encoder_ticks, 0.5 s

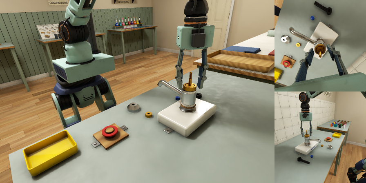R joints -13 39 5 80 -3 61 59, 588 154 147, 1 0 -100, 67 75 1, 57. Torso joints 385. Base. Camera 862 -307 374, -70 57 -44, 65 75 -6
1905,2496,2100,2954,2011,2739,2723,57,385,0,0,2048

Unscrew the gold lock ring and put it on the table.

1811,2497,1954,2955,2117,2740,3373,57,385,0,0,2048
